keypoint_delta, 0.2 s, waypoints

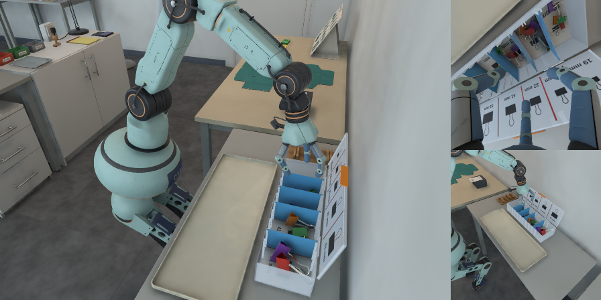R 216 546 673, 22 97 -14, 97 -20 16, 78, tips 0 -47 147, 41 24 147, -41 24 147. Base. Camera 714, 0 59 81, 100 0 0

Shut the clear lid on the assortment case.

R496492487515497487501498509t500501500i500500500m500500500 B499500500
